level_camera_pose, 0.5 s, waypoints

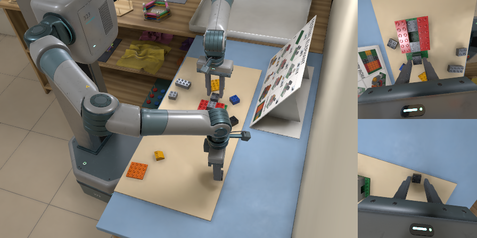R 47 1092 696, 0 100 0, -20 0 -98, 46. L 58 1057 1038, 0 100 0, -95 0 32, 38. Camera 1142, -6 76 65, 100 8 0
R512773424500600500480500402046 L514764509500600500405500532038

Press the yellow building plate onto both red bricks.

L516762531500600500400500499074
